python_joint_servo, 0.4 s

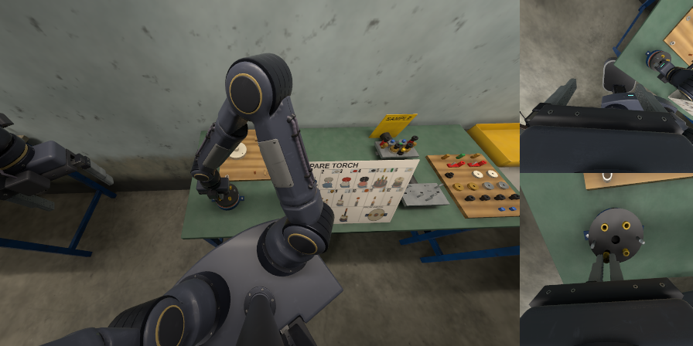R joints -28 44 -2 117 -32 33 85, 363 -41 99, 0 0 -100, -50 -87 0, 11. L joints -14 4 1 92 -19 89 16, 384 226 409, 0 0 -100, 0 -100 0, 110. Torso joints 587. Base. Head -32 59. Camera 30 -35 765, 44 -27 -86, -52 -85 0
right.servo_j([-0.495, 0.762, -0.035, 2.041, -0.552, 0.570, 1.487])
right.gripper.move(0.011)
left.servo_j([-0.241, 0.069, 0.018, 1.608, -0.339, 1.559, 0.280])
left.gripper.move(0.110)
torso.move(0.587)
base.move(0.000, 0.000, 0.000)
head.move(-0.552, 1.028)

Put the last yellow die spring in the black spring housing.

right.servo_j([-0.492, 0.763, -0.038, 2.043, -0.554, 0.565, 1.484])
right.gripper.move(0.000)
base.move(0.000, 0.000, 0.001)
head.move(-0.550, 1.028)
